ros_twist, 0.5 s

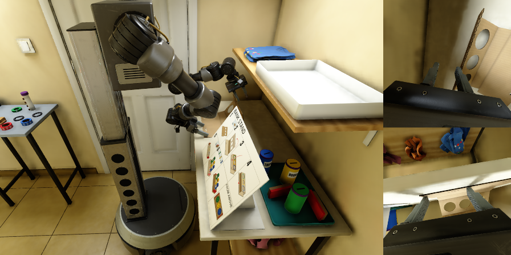R 352 57 17, 84 1 -54, -1 100 0, 91. L 588 116 177, 47 -7 -88, -87 13 -47, 40. Base. Camera 130 -869 700, 13 81 -57, 99 -17 -1

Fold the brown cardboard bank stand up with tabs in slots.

right_twist: {linear: {x: 0.000, y: 0.000, z: 0.000}, angular: {x: 0.00, y: 0.00, z: 0.00}}
right_gripper: {position: 0.091}
left_twist: {linear: {x: -0.011, y: -0.002, z: -0.062}, angular: {x: 0.02, y: 0.09, z: 0.02}}
left_gripper: {position: 0.048}
cmd_vel: {linear: {x: 0.000, y: 0.000}, angular: {z: 0.000}}
